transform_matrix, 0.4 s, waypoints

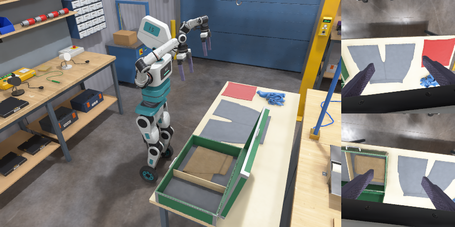R 423 -231 539, 17 -1 -99, 7 100 0, 128. L 425 230 539, 17 1 -99, -7 100 0, 128. Base. Camera 992 -1721 1319, -36 74 -57, 91 41 -4
right matrix: -0.983 0.069 0.172 0.423 0.069 0.998 -0.009 -0.231 -0.172 0.003 -0.985 0.539; gripper: 0.128
left matrix: -0.983 -0.066 0.172 0.425 -0.065 0.998 0.012 0.230 -0.172 0.001 -0.985 0.539; gripper: 0.128
base: 0.000 0.000 0.000

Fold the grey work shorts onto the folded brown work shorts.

right matrix: -0.982 0.072 0.173 0.423 0.071 0.997 -0.012 -0.232 -0.173 0.000 -0.985 0.540
left matrix: -0.983 -0.066 0.174 0.425 -0.066 0.998 0.010 0.230 -0.174 -0.001 -0.985 0.539
base: 0.004 0.000 -0.018
